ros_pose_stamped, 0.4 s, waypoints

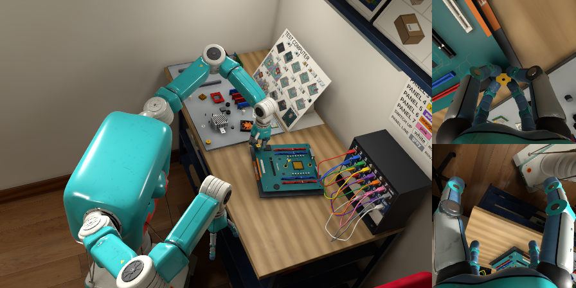R 367 -177 242, 0 0 -100, -24 97 0, 126, tips 0 -73 123, 72 0 123, 0 72 123, -72 0 123. L 451 396 50, 0 -1 -100, -84 -54 1, 14, tips 0 13 122, 14 0 123, 0 -15 123, -14 0 122. Base. Camera 454 -805 1326, -10 67 -73, 98 21 5
right_pose: {position: {x: 0.3674, y: -0.1770, z: 0.2416}, orientation: {x: 0.120, y: -0.993, z: 0.002, w: 0.000}}
right_gripper: {position: 0.1261}
right_thumb: {thumb_x: 0.0000, thumb_y: -0.0726, thumb_z: 0.1232}
right_index: {index_x: 0.0724, index_y: 0.0000, index_z: 0.1233}
right_middle: {middle_x: 0.0000, middle_y: 0.0724, middle_z: 0.1233}
right_ring: {ring_x: -0.0724, ring_y: 0.0000, ring_z: 0.1233}
left_pose: {position: {x: 0.4514, y: 0.3962, z: 0.0503}, orientation: {x: 0.878, y: -0.479, z: 0.000, w: 0.003}}
left_gripper: {position: 0.0145}
left_thumb: {thumb_x: 0.0000, thumb_y: 0.0129, thumb_z: 0.1224}
left_index: {index_x: 0.0138, index_y: 0.0000, index_z: 0.1231}
left_middle: {middle_x: 0.0000, middle_y: -0.0149, middle_z: 0.1226}
left_ring: {ring_x: -0.0140, ring_y: 0.0000, ring_z: 0.1222}
base: {forward: 0.0000, left: 0.0000, turn_left: 0.000}

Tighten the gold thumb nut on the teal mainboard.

right_pose: {position: {x: 0.3672, y: -0.1766, z: 0.2416}, orientation: {x: 0.115, y: -0.993, z: 0.003, w: 0.000}}
right_ring: {ring_x: -0.0723, ring_y: 0.0000, ring_z: 0.1233}
left_pose: {position: {x: 0.4512, y: 0.3973, z: 0.0510}, orientation: {x: 0.588, y: -0.809, z: 0.003, w: 0.004}}
left_gripper: {position: 0.0101}
left_thumb: {thumb_x: 0.0000, thumb_y: 0.0141, thumb_z: 0.1225}
left_index: {index_x: 0.0148, index_y: 0.0000, index_z: 0.1231}
left_middle: {middle_x: 0.0000, middle_y: -0.0159, middle_z: 0.1226}
left_ring: {ring_x: -0.0151, ring_y: 0.0000, ring_z: 0.1222}
base: {forward: -0.0001, left: 0.0000, turn_left: 0.000}
